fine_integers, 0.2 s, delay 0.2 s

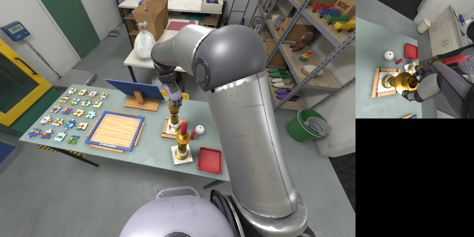R 488 -23 262, 24 14 -96, -83 -48 -28, 26, tips 13 13 104, 12 66 105, 5 37 62, -8 34 55. Base. Head -5 57. Camera 121 -7 681, 55 -5 -84, -9 -100 0
48790,-2293,26226,-24991,14473,-2023,2552,1269,1313,10443,1230,6567,10522,528,3681,6245,-819,3379,5522,0,0,0,-907,9875

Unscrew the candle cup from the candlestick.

48787,-2292,26186,-25021,14454,-2014,762,1269,2513,10443,1230,5367,10522,530,3705,6212,-818,3378,5532,-15,-5,0,-886,9848
